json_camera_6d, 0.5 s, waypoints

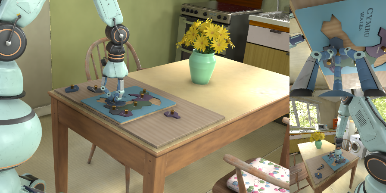R -117 3 1449, -7 93 37, 99 2 12, 8, tips 0 -11 146, 11 6 146, -11 7 146. Base. Camera 598, 6 -93 -37
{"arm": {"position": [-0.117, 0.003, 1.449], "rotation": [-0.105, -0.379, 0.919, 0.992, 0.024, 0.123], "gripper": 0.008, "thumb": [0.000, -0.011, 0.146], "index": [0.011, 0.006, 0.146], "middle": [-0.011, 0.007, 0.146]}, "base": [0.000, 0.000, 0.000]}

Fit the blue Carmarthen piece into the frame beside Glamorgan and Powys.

{"arm": {"position": [-0.118, 0.010, 1.452], "rotation": [-0.105, -0.379, 0.919, 0.992, 0.024, 0.123], "gripper": 0.000, "thumb": [0.000, -0.001, 0.140], "index": [-0.003, -0.001, 0.138], "middle": [0.004, -0.003, 0.136]}, "base": [0.000, 0.000, 0.000]}
